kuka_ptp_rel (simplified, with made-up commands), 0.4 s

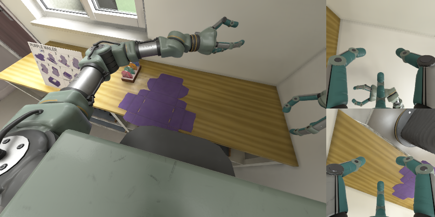R joints -12 132 2 125 140 -68 -40, 349 -380 329, 0 0 -100, 0 100 0, 75, tips 0 -45 146, 39 23 147, -39 23 147. L joints 79 23 -80 93 48 -6 -106, 612 -135 427, 41 -91 2, 58 28 77, 74, tips 0 45 147, 39 -22 147, -39 -22 147. Torso joints 420. Base. Head 15 59. Camera 91 16 660, 49 13 -86, 26 -97 0

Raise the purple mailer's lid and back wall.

R: PTP_REL {A1 -0.12, A2 -0.05, A3 -0.01, A4 0.08, A5 -0.23, A6 0.16, A7 0.08}
R: GRIP(74.6)
L: PTP_REL {A1 1.31, A2 -2.01, A3 0.24, A4 -0.15, A5 14.84, A6 -25.54, A7 -10.15}
L: GRIP(74.0)
SET_torso({t1 1.0})
